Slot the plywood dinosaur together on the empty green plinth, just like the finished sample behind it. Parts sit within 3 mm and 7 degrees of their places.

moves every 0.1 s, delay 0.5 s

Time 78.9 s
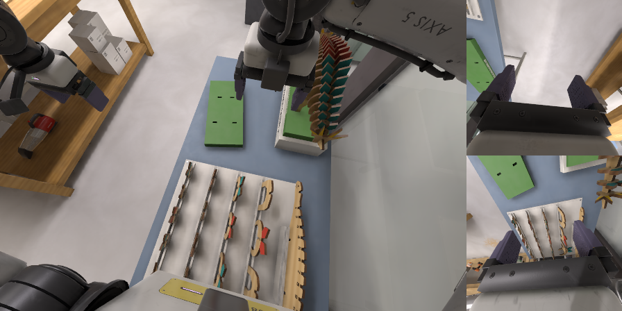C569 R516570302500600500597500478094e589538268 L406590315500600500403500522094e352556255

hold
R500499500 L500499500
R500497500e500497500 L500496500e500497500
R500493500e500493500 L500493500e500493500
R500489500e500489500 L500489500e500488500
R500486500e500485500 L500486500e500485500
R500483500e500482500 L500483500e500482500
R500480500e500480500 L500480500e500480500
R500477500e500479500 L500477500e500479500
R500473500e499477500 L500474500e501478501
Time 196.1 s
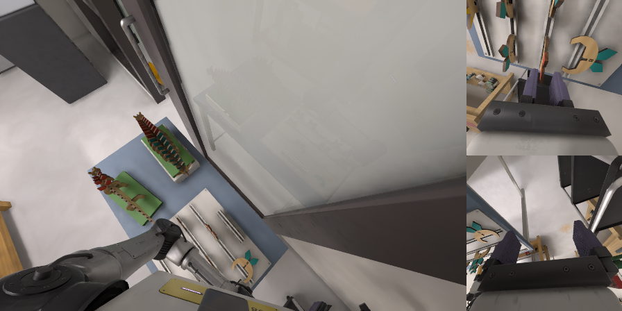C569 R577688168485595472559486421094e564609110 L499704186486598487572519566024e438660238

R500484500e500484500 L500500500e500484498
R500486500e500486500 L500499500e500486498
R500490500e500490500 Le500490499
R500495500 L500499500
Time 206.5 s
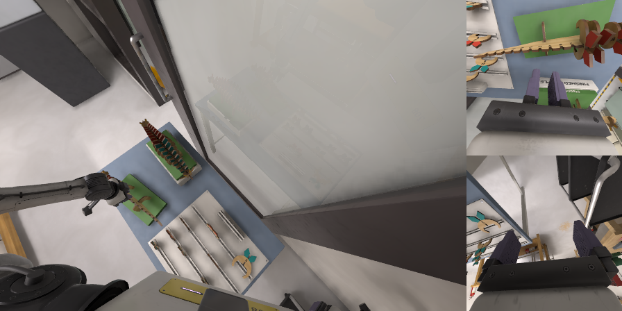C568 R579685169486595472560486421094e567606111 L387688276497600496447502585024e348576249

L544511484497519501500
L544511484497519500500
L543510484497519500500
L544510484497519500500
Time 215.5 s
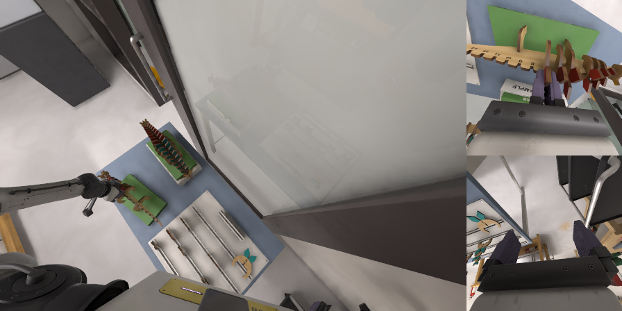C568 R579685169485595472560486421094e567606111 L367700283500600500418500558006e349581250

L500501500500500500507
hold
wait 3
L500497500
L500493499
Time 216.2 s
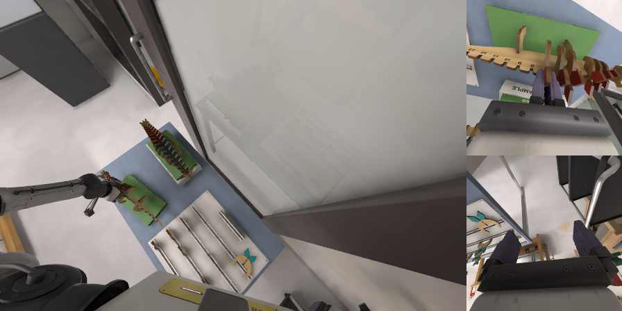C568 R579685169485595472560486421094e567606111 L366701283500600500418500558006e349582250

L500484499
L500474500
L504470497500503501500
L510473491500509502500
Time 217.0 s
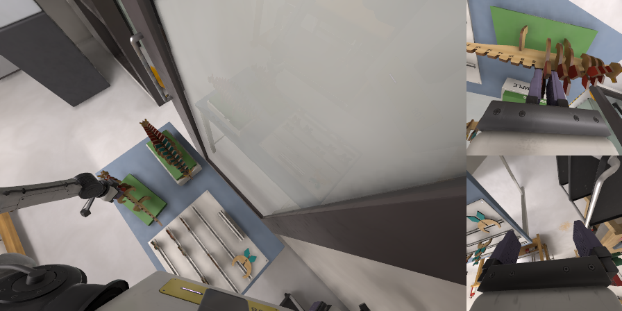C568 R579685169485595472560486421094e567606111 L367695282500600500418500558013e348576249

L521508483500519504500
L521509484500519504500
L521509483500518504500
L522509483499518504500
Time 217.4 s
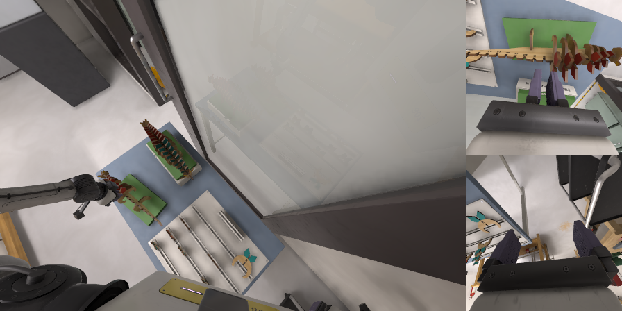C568 R579685169485595472560486421094e567606111 L374688276496600501433496574013e347571247

L521508483498518504500e505518506
L521509483498518504500
L521508484499518504500
L521509482498518505500
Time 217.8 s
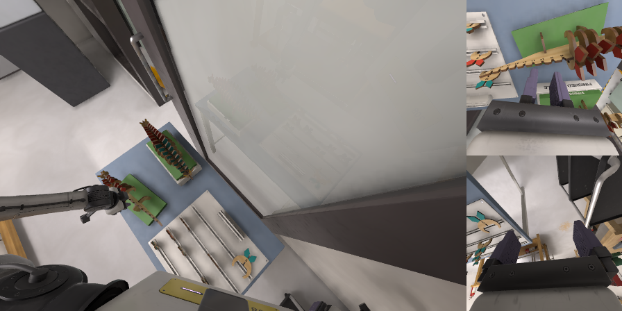C568 R579685169485595472560486421094e567606111 L381691270491600503453493588024e347576248

L521509483498518505500
L522509483498518505500
L521508483497518505500
L521508483497518504500
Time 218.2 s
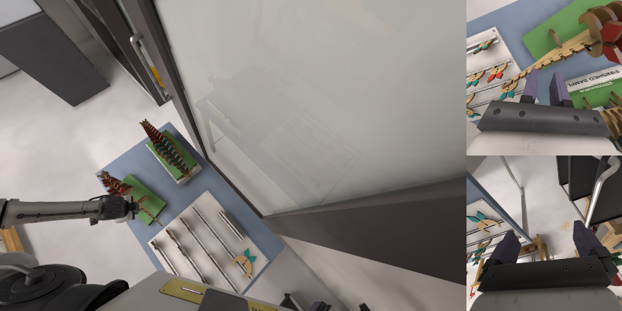C568 R579685169485595472560486421094e567606111 L391694263486599504478493597024e349583250

L521509484497518505500
L521509483497518505500
L522509483496518505500
L521508483496517505500
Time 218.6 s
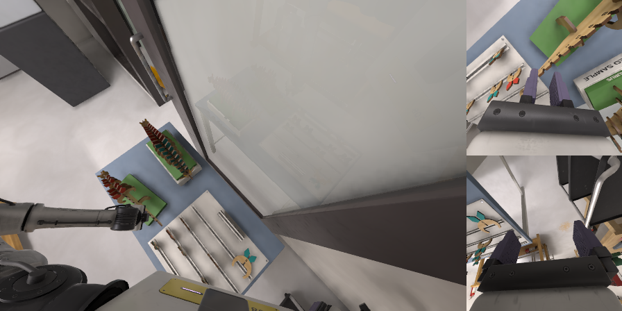C568 R579685169486595472560486421094e567606111 L401698255479598506508495600024e354596252

L521508484496517505500e519526506
L521509483496517505500
L521511483495518505500
L522513483495518505500
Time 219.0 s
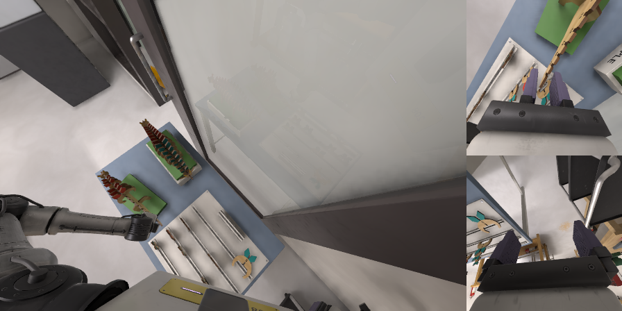C568 R579685169486595472560486421094e567606111 L410702248475596508535502594024e359607253

L519517486496515505500
L514524489497511504500
L508525493498506502500
L503520497499503501500
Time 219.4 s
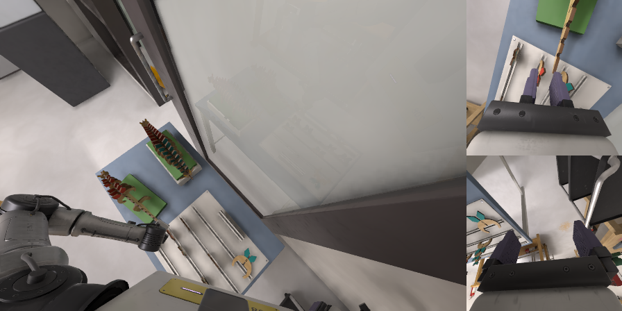C568 R579685169486595472560486421094e567606111 L419706241469595509557510582024e368619255

L500512500
hold
hold
hold
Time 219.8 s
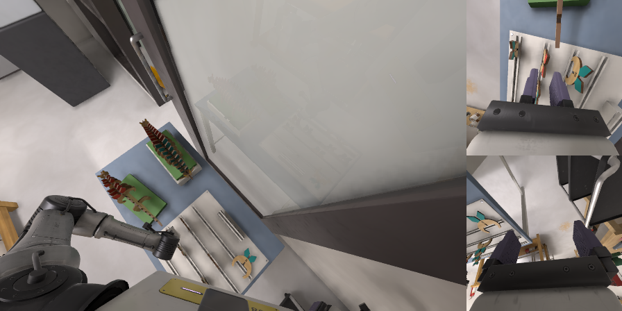C568 R579685169486595472560486421094e567606111 L426714235465593511571519568024e377629254

L498504500
L496509501
L494516502
L492520502499500500500
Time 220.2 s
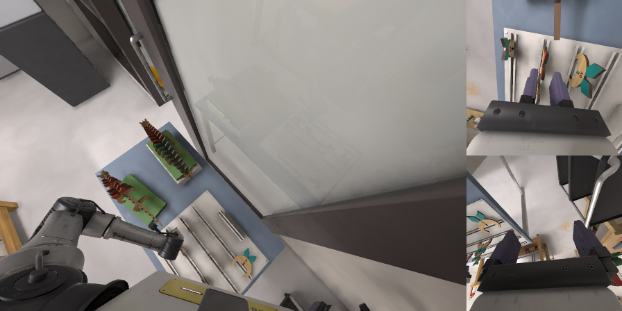C568 R579685169485595472560486421094e567606111 L426718235465593511572519567024e379630254

L493518502
L495512501
L498505501
hold
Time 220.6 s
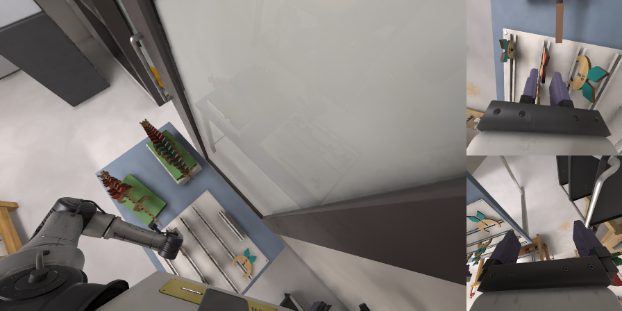C568 R579685169485595472560486421094e567606111 L425722235465593511572519567024e379631254

L500500501
L500500500500499500476
L500500500
L500500500500500500500
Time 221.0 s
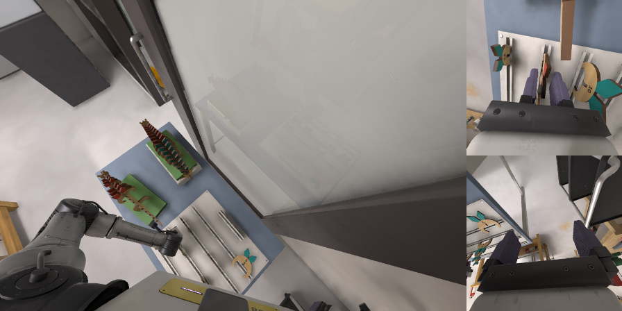C568 R579685169485595472560486421094e567606111 L422728235465593510572520566024e380632253

hold
hold
hold
hold
hold
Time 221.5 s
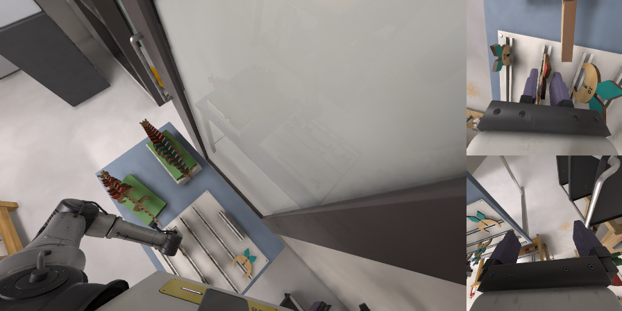C568 R579685169485595472560486421094e567606111 L422728236465593509571520567024e380632253

hold
hold
L502495499
L504488499
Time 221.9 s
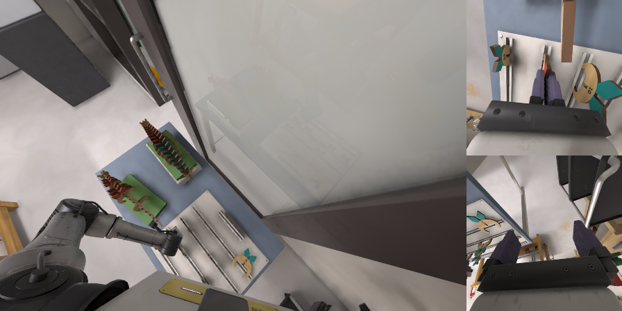C568 R579685169485595472560486421094e567606111 L422728236465593510572520567006e380632253

L505478499e495493506
L505469499
L502458499500498500500
L498451499501496499500
L490448502502492499500
L481450504502489498500
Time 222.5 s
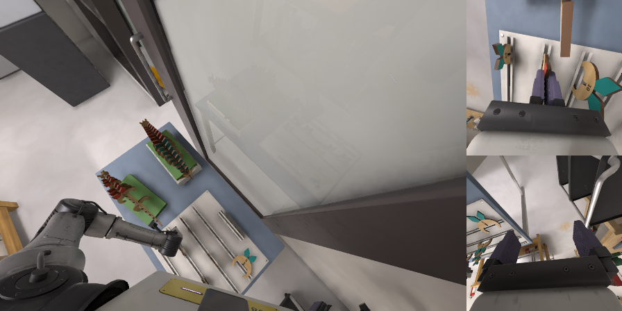C568 R579685169485595472560486421094e567606111 L423725235465593510572520567006e379631253

L472460506502486498500
L465471508502483498500
L463480510502482497500
L462486511502482497500
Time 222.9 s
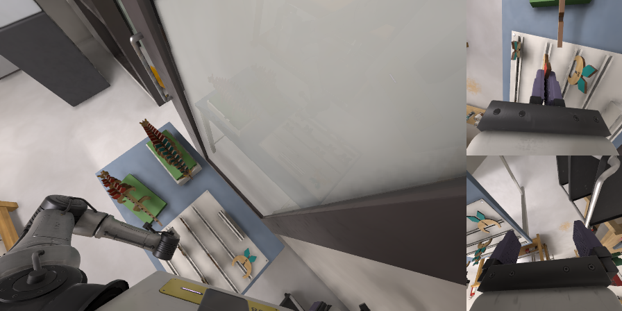C568 R579685169485595472560486421094e567606111 L424706235466594509569519570006e371622255

L465489513502482498500
L468489516503482498500
L470489519502482498500
L472489520502482499500
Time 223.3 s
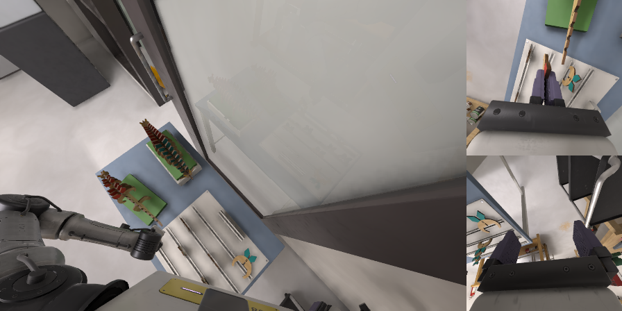C568 R579685169485595472560486421094e567606111 L412690238467594504553514584006e357603252

L474489521502482499500
L474489522502482499500
L475489523501482499500
L476489524501482500500
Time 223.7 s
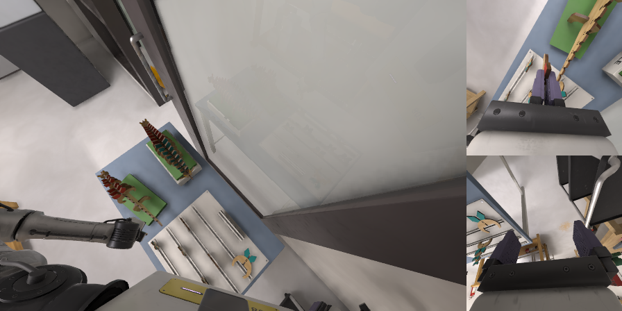C568 R579685169485595472560486421094e567606111 L397685244470595499529510595006e349585249

L477488525501482500500
L477488525501482500500
L478489525501482500500
L479490526501482501500
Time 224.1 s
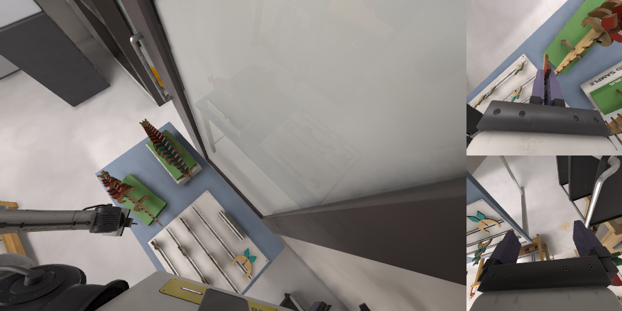C568 R579685169485595472560486421094e567606111 L387681252472596495506507600006e347575247

L479490526501482501500
L478490526501482501500
L478491526501482502500
L479493526500482502500
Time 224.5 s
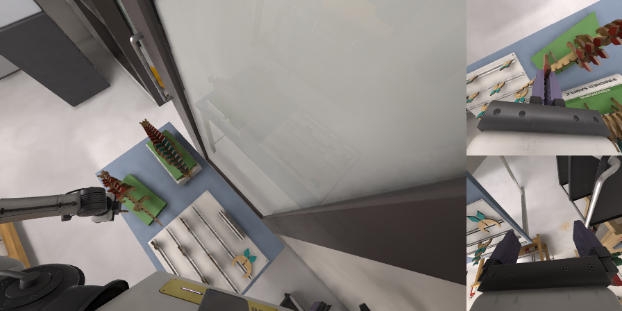C568 R579685169485595472560486421094e567606111 L376676264475596488476506597006e346565245

L480495526500483502500
L479497526500483502500
L479501526500482503500
L479508525501482503500
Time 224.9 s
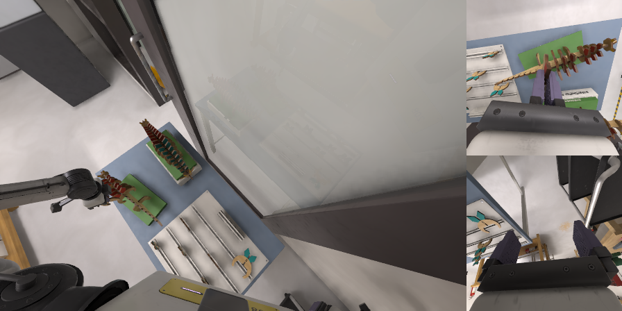C568 R579685169485595472560486421094e567606111 L368672273478596484454504589006e346562244

L484524519500486502500
L489538513500491501500
L495544506500496501500
L498540501
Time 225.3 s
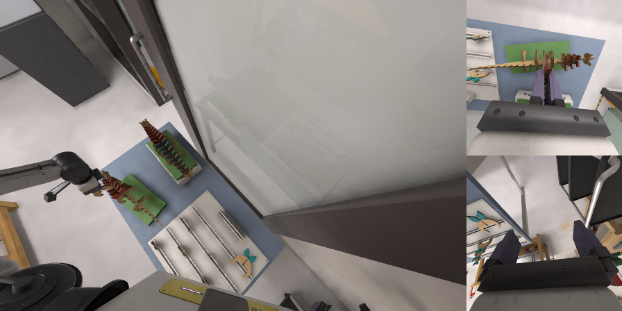C568 R579685169485595472560486421094e567606111 L358670286480595477430503572006e346566246

L500529500e508518512
L501518499e505510508
L500507501
L500503499
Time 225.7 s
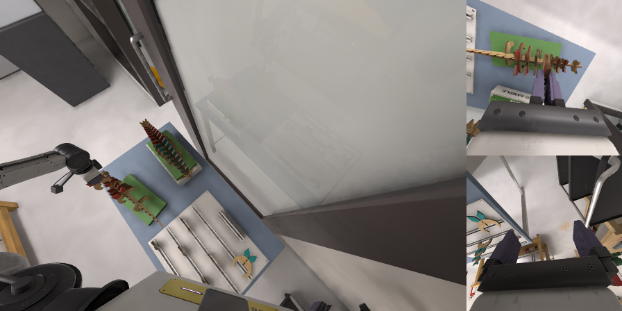C568 R579685169485595472560486421094e567606111 L352679293483595474419501558006e348574251

hold
hold
L501507501500500500508
L501514501
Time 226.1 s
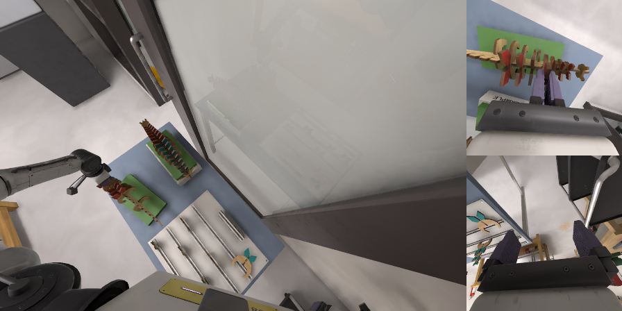C568 R579685169486595472560486421094e567606111 L352692294482595474418500557006e351583256

L501515501
L500512500
L500510500
L501511500
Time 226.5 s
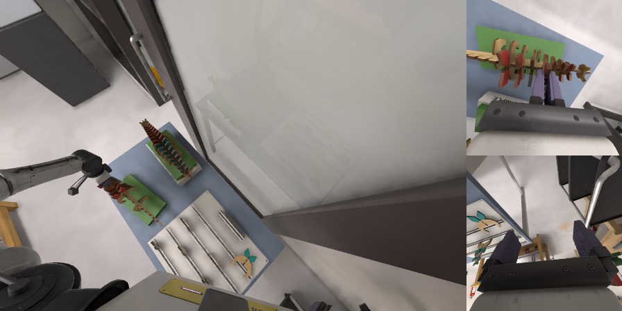C568 R579684169485595472560486421094e567606111 L352693293482595474418500557006e352584257

L500510500
L499509500
L500508500
L500508500
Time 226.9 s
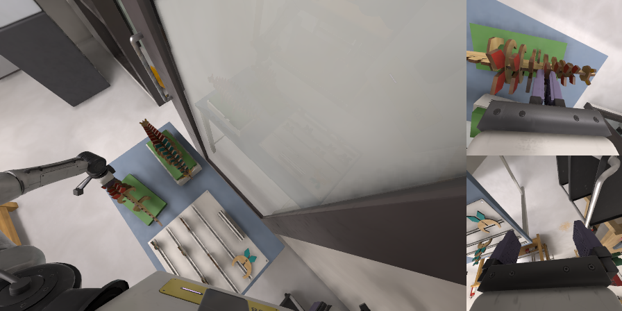C568 R579684169485595472560486421094e567606111 L352699294482595474418500558006e354589258

L500505500
hold
hold
hold
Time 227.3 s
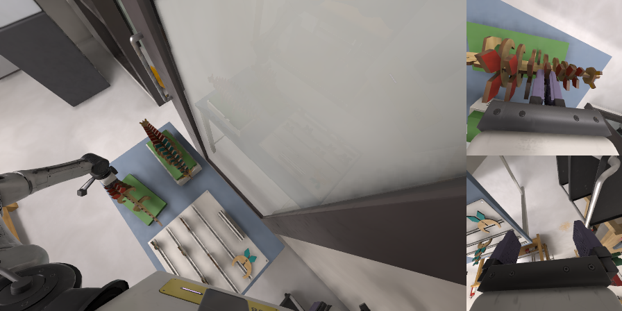C568 R579684169485595472560486421094e567606111 L352703294482595474418500557006e355592259

L500501500500500500510
L500501500500500500507
hold
hold
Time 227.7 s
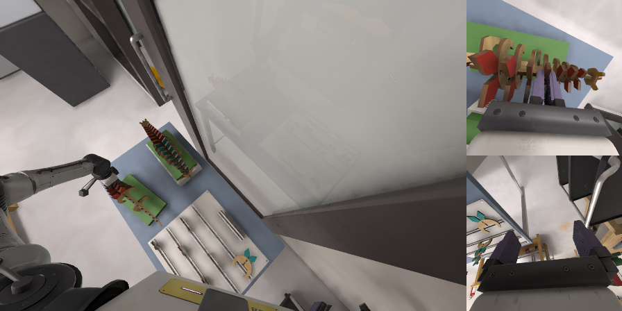C568 R579685169485595472560486421094e567606111 L352704294482595474418500557006e356593260

L500498500
L501493501
L502484504
L504473508
L507463508500501500500
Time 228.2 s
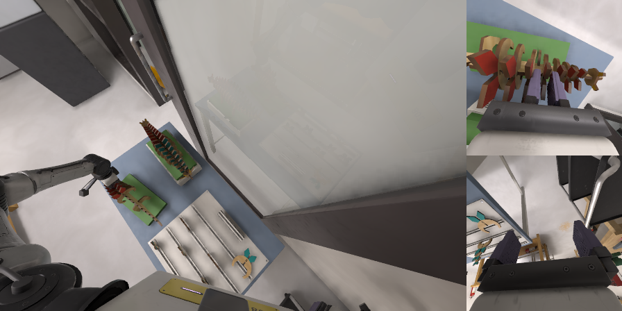C568 R579684169485595472560486421094e567606111 L352704294482595474418500557016e356593260

L512454507500503499500
L519454501499507497500
L528465494499513496500
L534482487498517495540
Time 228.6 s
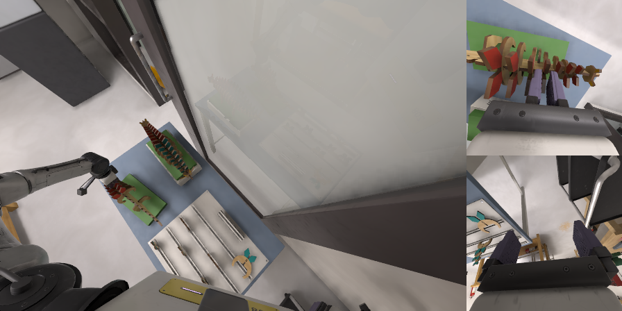C568 R579684169485595472560486421094e567606111 L353699295482595474418500558013e355591259

L536496484498519494540
L535505483498519494540
L534510482498518494540
L535511481498518494540
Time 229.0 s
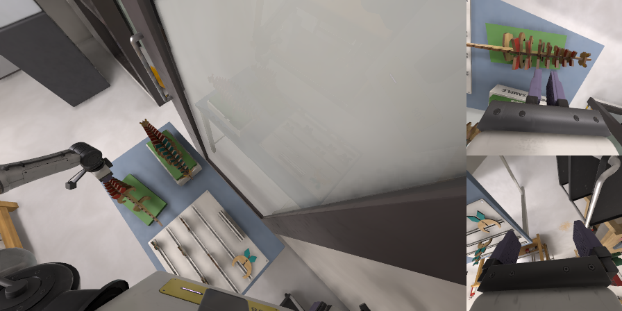C568 R579685169485595472560486421094e567606111 L361680296482595476425503566013e350577254

L534511481498519494540
L534511482498519495540
L534511482499518495539
L534511482499518495500
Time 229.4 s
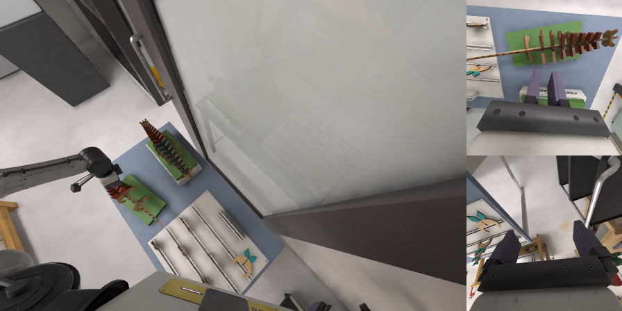C568 R579684169485595472560486421094e567606111 L376680289484596478446510584025e349577253

L533511482499519495500
L534511482498519495500e509517510
L534511481498518495500
L534511483499518495500
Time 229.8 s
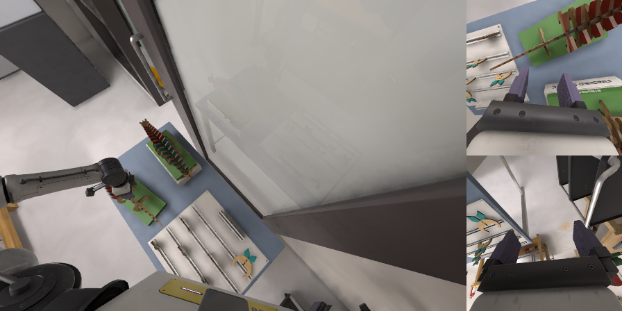C568 R579684169485595472560486421094e567606111 L389685282485597479469515594057e351581255

L534511481499519496500
L534511482500519496500
L534511482499519496500
L534511482499519496500
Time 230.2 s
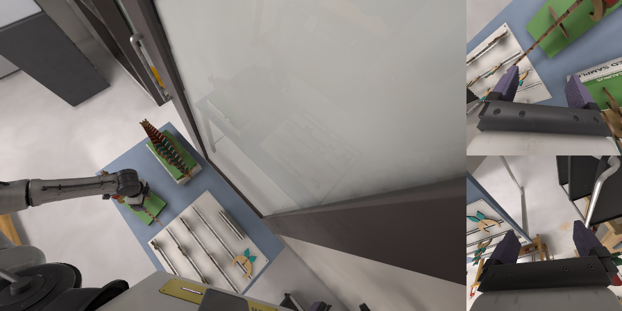C568 R579685169486595472560486421094e567606111 L405690273487597482500518598082e355590259

L534510482499519495500
L534510482500519495500
L533511482500519496500
L534511481500519497500
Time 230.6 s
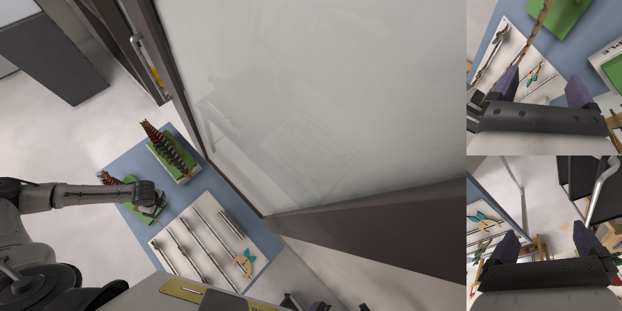C568 R579685169486595472560486421094e567606111 L419695265488598484528519594082e360600262

L534511482500518497500e526526509
L534511482500518496500e527524510
L534511483500519496500e528524508
L533510482499519497500
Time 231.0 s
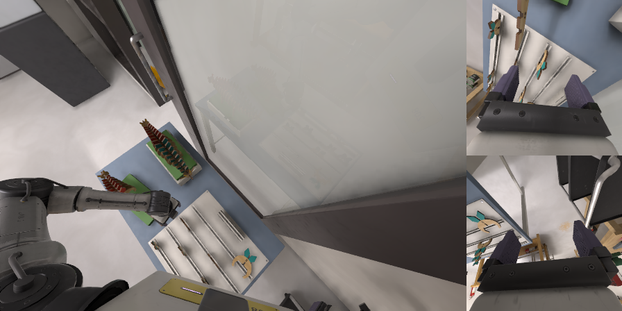C568 R579685169486595472560486421094e567606111 L432699259490599486552517584082e366608264

L534510482499519497500
L534511482500519497500
L534511481501519497500
L534511482501519497500
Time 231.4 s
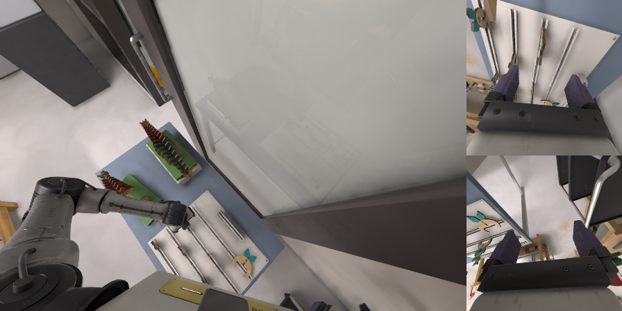C568 R579685169486595472560486421094e567606111 L446703251492599489573514567082e376620267

L534510482500519497500
L534510482500519497500
L534510482500519498500
L534511482501519498500
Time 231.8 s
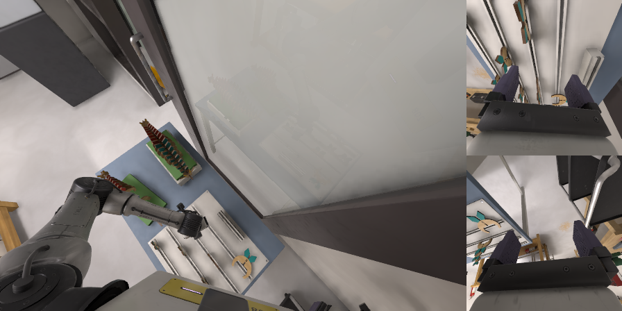C568 R579685169486595472560486421094e567606111 L462709242493599491591510540082e393632270

L534511482501519498500
L533511481500519498500
L534510482500519498500
L534510483501519497500
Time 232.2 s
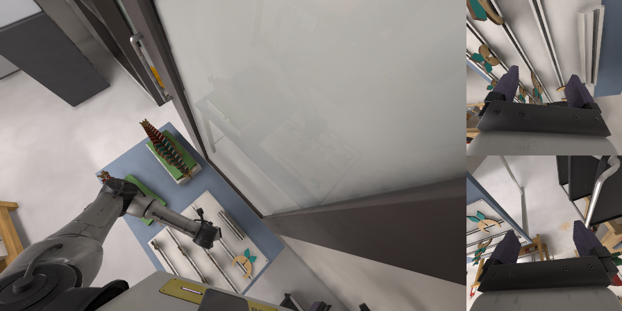C568 R579685169486595472560486421094e567606111 L477713234495600493599506513082e409640270

L534511482501520498500
L534511482501519498500
L534511482501519498500
L533512482501519498500
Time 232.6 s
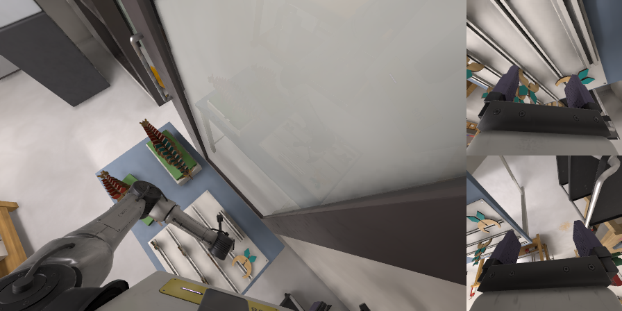C568 R579685169486595472560486421094e567606111 L491718227496600495599503485082e427645268

L534513481501519499500
L532514482501518499500
L528515485501516499500
L520516490501512499500
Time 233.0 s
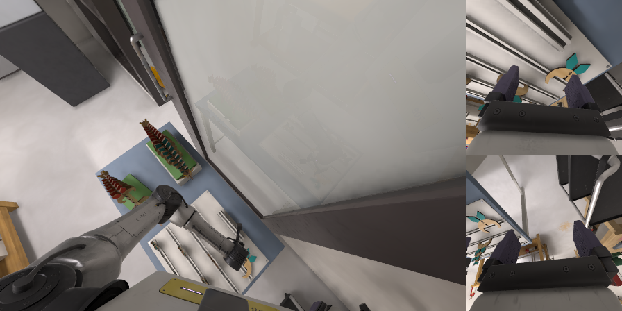C568 R579685169486595472560486421094e567606111 L506723219498600498590501457082e444647264

L510515495
L502511498
L499505500
hold
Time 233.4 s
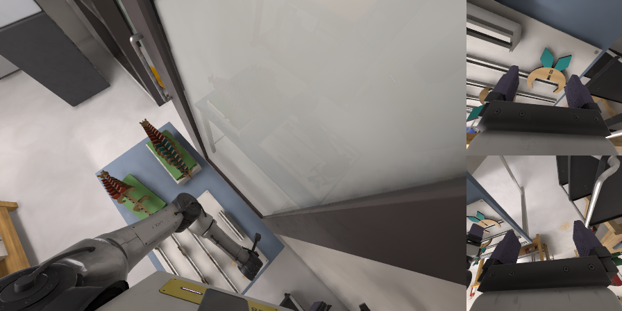C568 R579685169486595472560486421094e567606111 L519729212499600500576501435082e460648257

hold
hold
L500504500
L499509500e498503492
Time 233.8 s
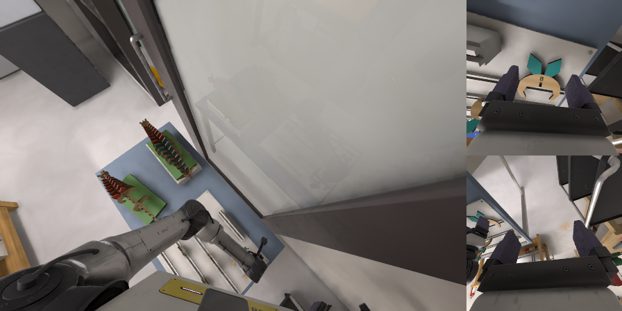C568 R579685169485595472560486421094e567606111 L522733210499600500573501431082e464648253

L499516500500501500500e495506485
L498520500
L499517500
L500511500
L500506500
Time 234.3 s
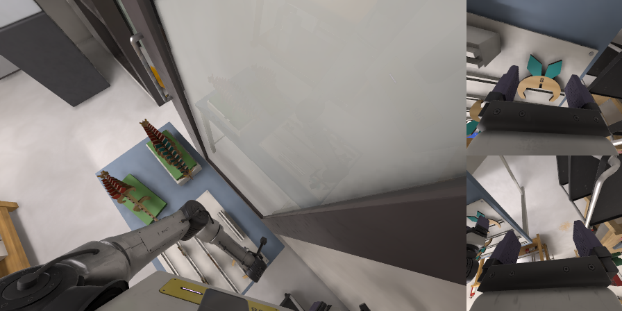C568 R579685169485595472560486421094e567606111 L521735210500600501573501431082e464649253

hold
hold
L500499500500500500497
L500500500
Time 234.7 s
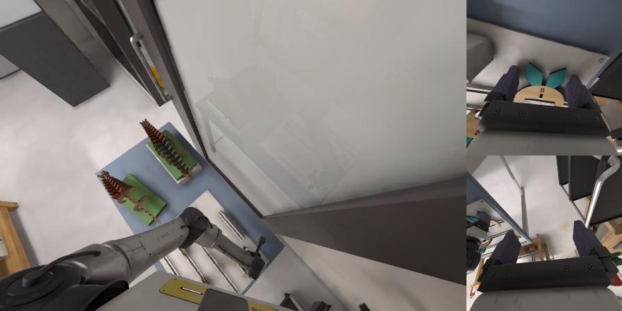C568 R579685169486595472560486421094e567606111 L521742211499600501572501431082e464651246

hold
hold
L500500500500500500497
hold
L500500500500500500497
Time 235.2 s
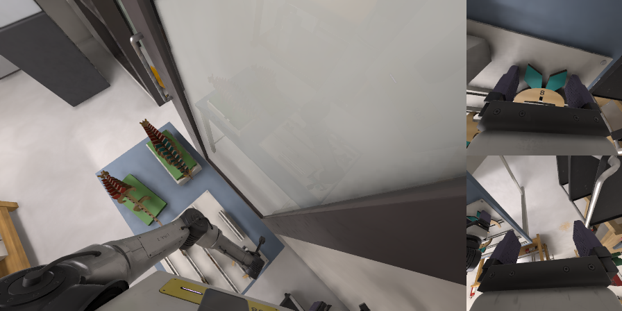C568 R579685169485595472560486421094e567606111 L521743211499600501572501431082e464651246

hold
L500500500500500500497
hold
L500500500500500500497
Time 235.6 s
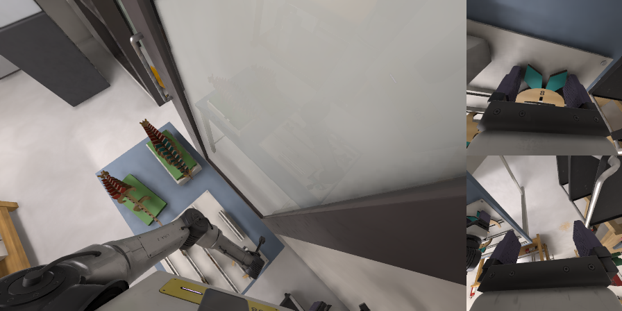C568 R579685169485595472560486421094e567606111 L521743210499600501572501431076e464651246

hold
L500500500500500500497
hold
L500500500500500500497
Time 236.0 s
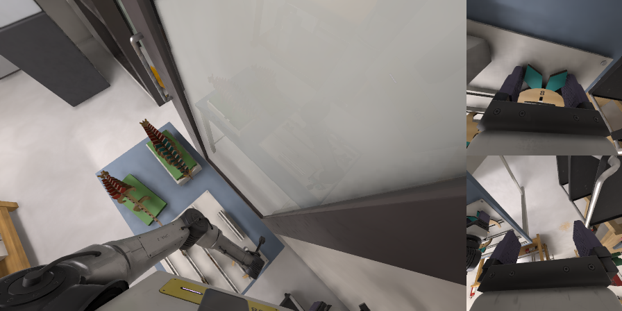C568 R579685169485595472560486421094e567606111 L521743210499600501572501431070e464651246

hold
L500500500500500500497
hold
L500500500500500500497
L500499500
L500494500
L500488500
L500481500
L499473500
L496462502502500498500
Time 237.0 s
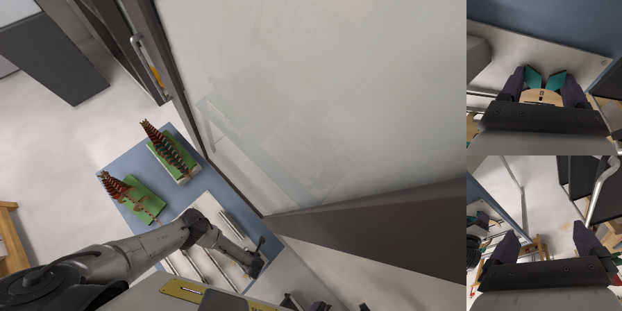C568 R579685169485595472560486421094e567606111 L521743210499600501572501431066e464651246

L491454502503500497500
L483452504506500494500
L476455505508501491500
L468464506511501489500
